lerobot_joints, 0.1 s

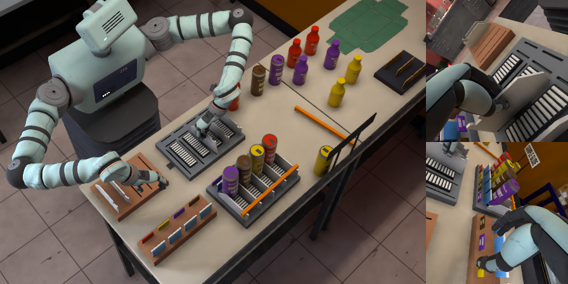R joints 87 71 -51 98 128 -82 12, 551 -178 183, 0 0 -100, 52 85 0, 46, tips 13 10 104, 20 68 105, 5 69 105. L joints 104 74 -91 112 142 -57 -32, 457 128 85, 0 2 -100, 6 100 2, 0, tips 14 -34 104, 19 -46 105, 4 -45 103. Torso joints 176. Base. Camera 1225 -534 1511, -42 38 -82, 68 74 0
{"right_j1.pos": 87.3, "right_j2.pos": 71.3, "right_j3.pos": -51.4, "right_j4.pos": 98.1, "right_j5.pos": 127.6, "right_j6.pos": -81.7, "right_j7.pos": 12.5, "right_grip.pos": 58, "right_thumb_x.pos": 12.5, "right_thumb_y.pos": 9.7, "right_thumb_z.pos": 104.5, "right_index_x.pos": 19.7, "right_index_y.pos": 68.3, "right_index_z.pos": 105.1, "right_middle_x.pos": 5.4, "right_middle_y.pos": 69.2, "right_middle_z.pos": 104.9, "left_j1.pos": 104.5, "left_j2.pos": 73.7, "left_j3.pos": -90.5, "left_j4.pos": 112.4, "left_j5.pos": 141.9, "left_j6.pos": -57.2, "left_j7.pos": -31.9, "left_grip.pos": 0, "left_thumb_x.pos": 13.6, "left_thumb_y.pos": -33.9, "left_thumb_z.pos": 104.4, "left_index_x.pos": 18.6, "left_index_y.pos": -45.8, "left_index_z.pos": 104.8, "left_middle_x.pos": 3.6, "left_middle_y.pos": -45.0, "left_middle_z.pos": 103.2, "t1.pos": 176.5, "forward.pos": 0.0, "left.pos": 0.0, "turn_left.pos": 0.0}

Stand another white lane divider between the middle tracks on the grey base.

{"right_j1.pos": 87.3, "right_j2.pos": 71.3, "right_j3.pos": -51.4, "right_j4.pos": 98.0, "right_j5.pos": 127.6, "right_j6.pos": -81.7, "right_j7.pos": 12.5, "right_grip.pos": 58, "right_thumb_x.pos": 12.1, "right_thumb_y.pos": 9.4, "right_thumb_z.pos": 104.5, "right_index_x.pos": 19.7, "right_index_y.pos": 68.1, "right_index_z.pos": 105.1, "right_middle_x.pos": 5.3, "right_middle_y.pos": 69.7, "right_middle_z.pos": 104.9, "left_j1.pos": 103.4, "left_j2.pos": 72.4, "left_j3.pos": -90.5, "left_j4.pos": 110.3, "left_j5.pos": 145.7, "left_j6.pos": -59.9, "left_j7.pos": -32.2, "left_grip.pos": 0, "left_thumb_x.pos": 14.4, "left_thumb_y.pos": -48.7, "left_thumb_z.pos": 98.6, "left_index_x.pos": 17.6, "left_index_y.pos": -38.7, "left_index_z.pos": 102.0, "left_middle_x.pos": 4.1, "left_middle_y.pos": -39.2, "left_middle_z.pos": 100.7, "t1.pos": 176.3, "forward.pos": 0.0, "left.pos": -0.1, "turn_left.pos": 0.0}
